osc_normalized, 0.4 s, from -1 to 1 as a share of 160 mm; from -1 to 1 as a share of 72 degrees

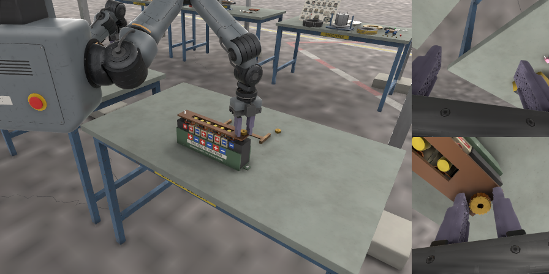R 171 -583 146, 0 0 -100, 40 -92 0, 33. L 674 -11 268, 36 2 -93, -6 100 0, 94. Base. Camera -724 -546 660, 85 9 -52, 11 -99 1

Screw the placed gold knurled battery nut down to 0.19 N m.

[0.000, 0.005, -0.004, -0.003, -0.001, 0.619, 0.31, 0.000, 0.000, 0.000, 0.000, 0.000, 0.000, -1.00, 0.000, 0.000, 0.000]
